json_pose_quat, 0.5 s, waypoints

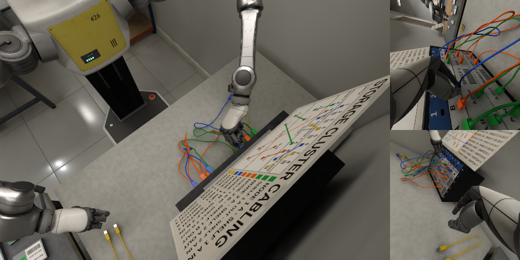R 621 -348 192, 13 21 -97, 66 71 25, 8, tips 16 34 134, 17 68 135, 7 47 80, -11 43 71. L 742 176 223, 66 -1 -75, -2 100 -3, 0, tips 17 -39 134, 18 -62 136, 7 -49 68, -11 -47 60. Base. Camera 829 -98 941, -29 24 -93, 65 76 -1
{"right": {"position": [0.621, -0.348, 0.192], "rotation": [0.022, 0.361, 0.924, 0.125], "gripper": 0.008, "thumb": [0.016, 0.034, 0.134], "index": [0.017, 0.068, 0.135], "middle": [0.007, 0.047, 0.080], "ring": [-0.011, 0.043, 0.071]}, "left": {"position": [0.742, 0.176, 0.223], "rotation": [0.352, -0.014, 0.936, -0.013], "gripper": 0.000, "thumb": [0.017, -0.039, 0.134], "index": [0.018, -0.062, 0.136], "middle": [0.007, -0.049, 0.068], "ring": [-0.011, -0.047, 0.060]}, "base": [0.000, 0.000, 0.000]}

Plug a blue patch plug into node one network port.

{"right": {"thumb": [0.015, 0.033, 0.134], "index": [0.017, 0.069, 0.136], "middle": [0.007, 0.048, 0.080], "ring": [-0.011, 0.044, 0.070]}, "left": {"position": [0.752, 0.179, 0.223], "rotation": [0.353, -0.015, 0.935, -0.012], "thumb": [0.023, -0.074, 0.117], "index": [0.024, -0.027, 0.116], "middle": [0.007, -0.049, 0.067]}, "base": [0.000, 0.001, 0.000]}
